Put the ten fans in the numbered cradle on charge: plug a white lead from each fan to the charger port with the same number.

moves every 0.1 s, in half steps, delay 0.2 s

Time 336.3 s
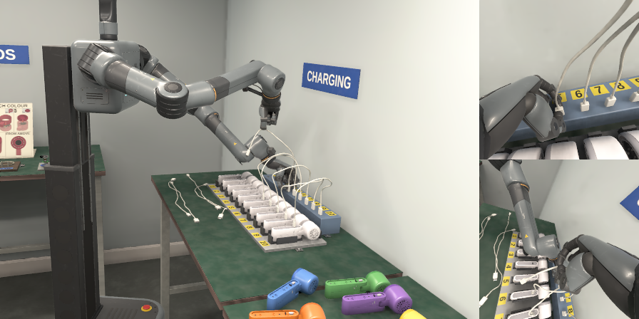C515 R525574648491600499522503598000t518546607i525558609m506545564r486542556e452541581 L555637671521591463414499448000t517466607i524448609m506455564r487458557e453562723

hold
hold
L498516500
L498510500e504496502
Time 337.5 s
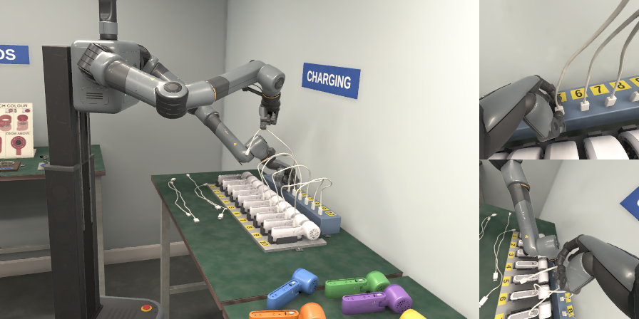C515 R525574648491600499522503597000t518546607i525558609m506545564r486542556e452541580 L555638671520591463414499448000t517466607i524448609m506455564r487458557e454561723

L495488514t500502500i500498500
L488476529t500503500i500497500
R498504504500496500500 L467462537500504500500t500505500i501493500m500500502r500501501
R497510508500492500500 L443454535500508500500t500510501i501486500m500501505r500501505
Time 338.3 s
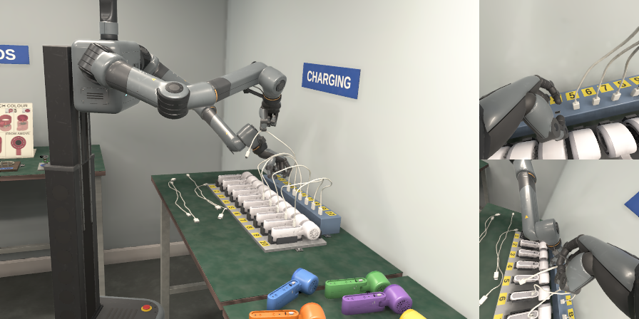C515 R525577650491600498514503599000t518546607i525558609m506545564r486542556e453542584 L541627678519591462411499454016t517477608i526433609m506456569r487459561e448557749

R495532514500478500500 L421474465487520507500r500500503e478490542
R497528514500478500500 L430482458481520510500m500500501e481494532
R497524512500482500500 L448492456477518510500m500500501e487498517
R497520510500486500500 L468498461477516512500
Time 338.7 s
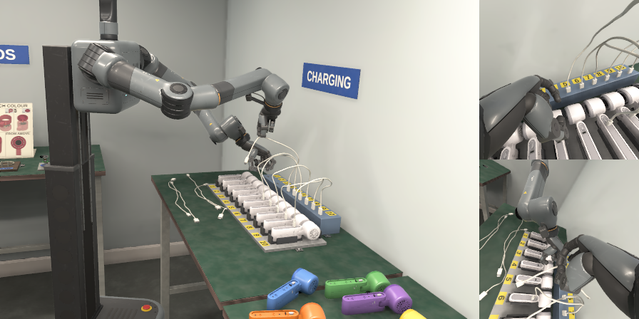C515 R524583652491600497500503600000t518546607i525558609m506545564r486542556e454543588 L525621673512589456407494464016t517476607i526431609m506456574r487460566e444556758

R499514506500490500500 L483502469483512510500
R498508502500494500500 L492502481489506507500
R500504500 L497502490
L500498496498502500500
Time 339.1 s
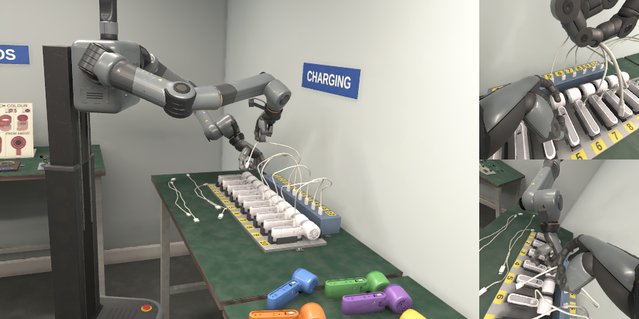C515 R523588655492600496489503599000t518546607i525558609m506545564r486542556e455543592 L517619665500581442404483476016t517476607i526431609m506456575r487460567e443556760

hold
hold
hold
hold
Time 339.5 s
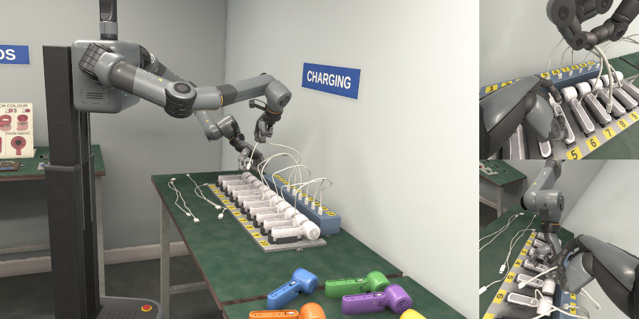C515 R523588655492600496488503599000t518546607i525558609m506545564r486542556e455543593 L516619663498580440404481479016t517476607i526431609m506456575r487460567e443556760

hold
hold
R500500498500502500500 L495494492502494502500
R502500496500506500500 L490486483504486504500
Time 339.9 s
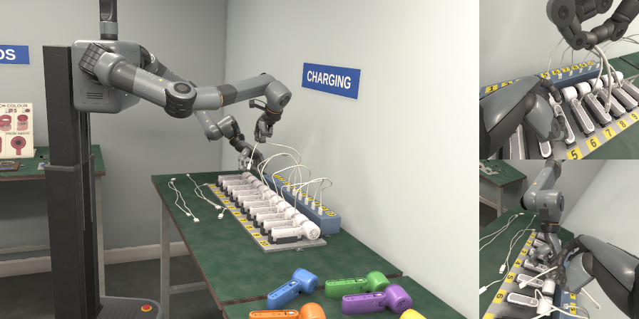C515 R523588655492600496488503599000t518546607i525558609m506545564r486542556e455543593 L516619663498580440404481478016t517476607i526431609m506456575r487460567e443556760

R505500494500512500500 L485476467506478505500
R505500492500518500500 L480470460509472507500
R505500492500518500500 L478468456509472507500
R503500494500514500500 L481472462507474507500
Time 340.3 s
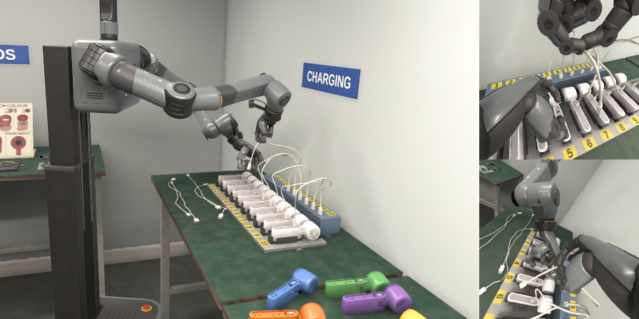C515 R524588654491600496494503600000t518546607i525558609m506545564r486542556e455544591 L514616659502582443408479466016t517476607i526431609m506456575r487460567e445558755

R504498498500510500500 L486480473505482506500e519500466
R502500498500506500500 L491488485504488504500
R500500502
hold
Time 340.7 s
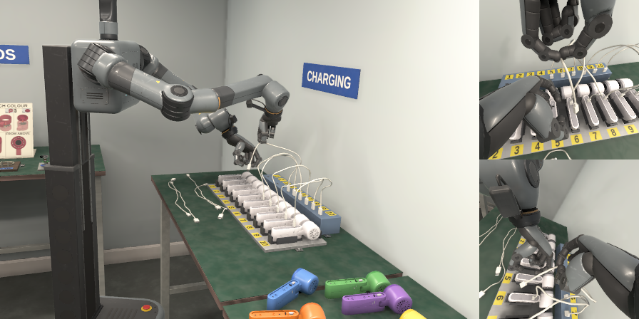C515 R525588652491600497504503600000t518546607i525558609m506545564r486542556e454544589 L511611652508585447416477451016t517476607i526431609m506456575r487460567e449559747

hold
hold
L508496481502492504500t500497500i500503500
L515496463505484506500t500495500i499505500
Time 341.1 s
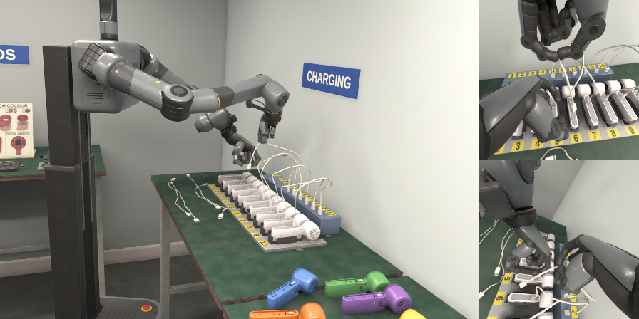C515 R525588653491600497504503600000t518546607i525558609m506545564r486542556e454545589 L510610652508585448417477449016t517476607i526431609m506456575r487460567e449559747

R500500496500502500500 L511496463506482505500
L504498478506482505500i499505500
R500500498 L501498490i499505500
Lt500499500i499505500
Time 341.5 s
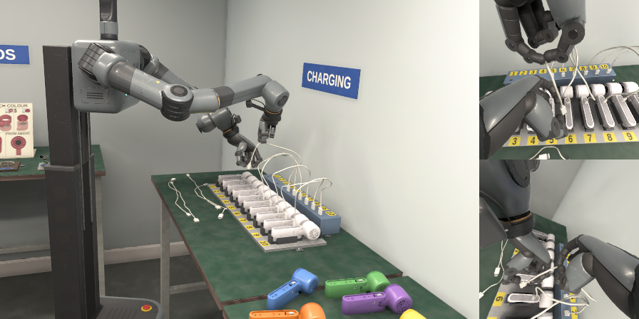C515 R525588652491600497505503600000t518546607i525558609m506545564r486542556e453545588 L513610646510587452424476440009t517472608i526436609m506456575r487460567e452560736

Lt500498500i499505500
R500500504 L498500504500500500500t500497500i499505500
Lt500497500i499505500
Lt500496500i499505500
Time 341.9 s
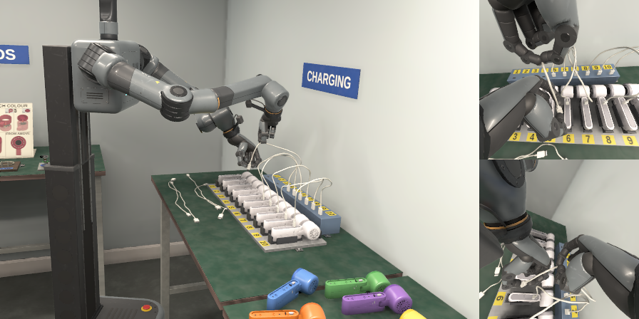C515 R525588653491600497505503600000t518546607i525558609m506545564r486542556e453545588 L513610645511588453426476437005t517470608i525441609m506456575r487460567e452560735

L500500498t500496500i499505500
Lt501499499i500502499
Lt501494497i499506496m500500498r500500498
R500500498 Lt502489494i499510492m500500497r500500497
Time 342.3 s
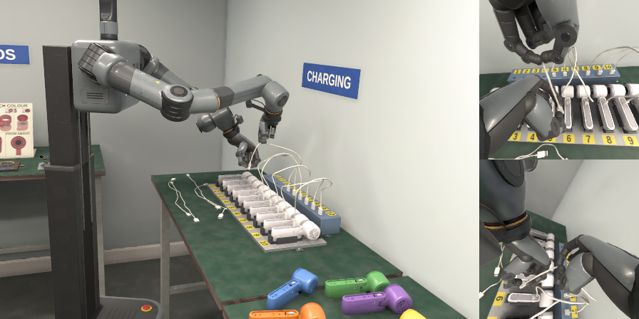C515 R525588653491600497505503600000t518546607i525558609m506545564r486542556e453545589 L513610645511588453426476437000t517467608i524447610m506456575r487460567e452560735

Rt502509494i499489493m500500502r500500501 Lt502488494i499511492
R500498500t501497498i500496497m500500506r500499505 L500498500t503486494i499512492m500500497r500500497
Rt499487501i500503500m500499510r500497507 Lm500500497r500500497
Rt500485501i501505500m500499508r500499506 Lm500500497
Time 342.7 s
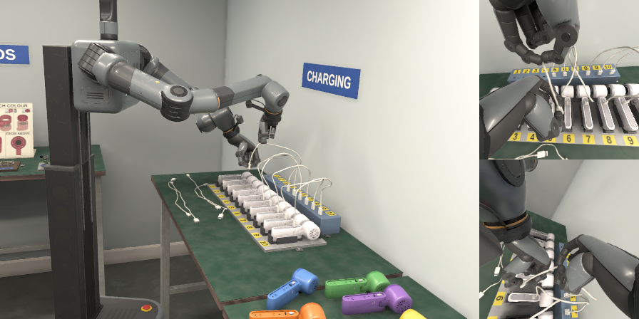C515 R525588652491600497505503600000t518546607i525558609m506545564r486542557e453545588 L513610645511588453426476437000t517466607i524448608m506456572r487460564e452560735

Rt500486502i501506502m500500505r500500506 Lm500500497r500500497
Rt500493501i500503501m500500503r500500504
Rt500498500 Lm500500497r500500497
Rm500500501
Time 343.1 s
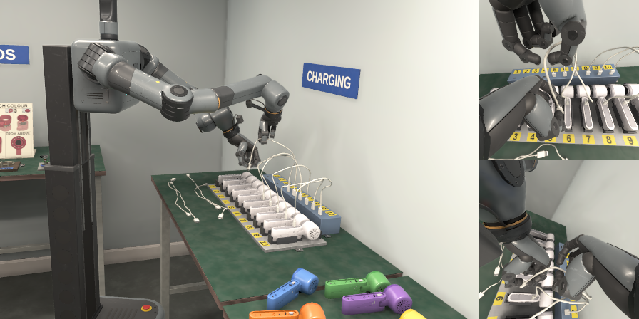C515 R525588653491600497505503600004t517532607i525561609m506544573r487541564e453545589 L513610645511588453426476437000t517465607i524448609m506456569r487460561e452560735

R499490492t500501500 L505514512504502498500m500500497r500499498
R502476480 L514530525507506493500
R501458462 L524550540511510489500e496500520
R495444446 L531566552515512485500m500499498r500499499e492502523
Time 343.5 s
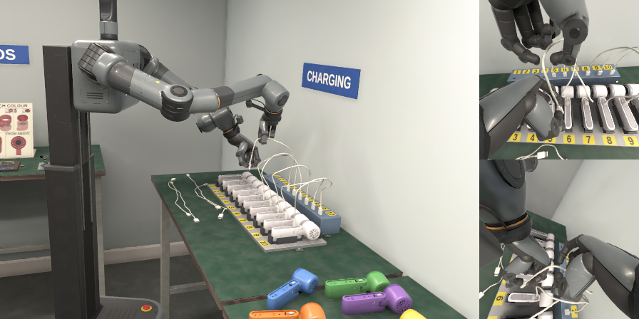C515 R525587651491600497505503600006t517530608i525562609m506544575r487540567e453544587 L514612647511589455425478438000t517465607i524448609m506456565r487459558e452560736

R493440440 L531570552515512483500e490506519
R491448445 L526566542511512485500
R492462457 L519556530507508489500
R494476472 L512546523505506494500
